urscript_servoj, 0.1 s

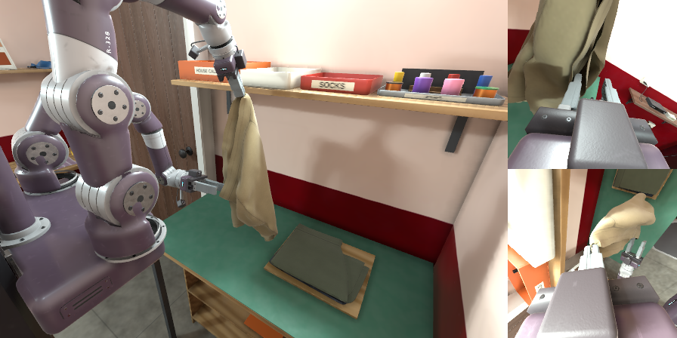R joints -6 -2 -1 102 0 48 71, 474 -150 617, 54 5 -84, -76 -40 -51, 3. L joints -12 35 63 74 -68 -86 24, 407 -98 299, 17 -99 -1, -94 -17 29, 40. Torso joints 869. Base. Camera -112 -598 717, 75 50 -43, 56 -83 1
servoj([-0.0977, -0.0423, -0.0101, 1.7715, -0.0048, 0.8457, 1.2392]) # right
rq_move(248) # right
servoj([-0.2146, 0.6085, 1.0987, 1.2956, -1.1906, -1.5049, 0.4214]) # left
rq_move(147) # left
set_torso([0.869])
set_base([0.000, 0.000, 0.0000])

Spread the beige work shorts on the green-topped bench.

servoj([-0.0985, -0.0439, -0.0106, 1.7723, -0.0068, 0.8454, 1.2396]) # right
rq_move(255) # right
set_base([0.000, 0.000, 0.0002])
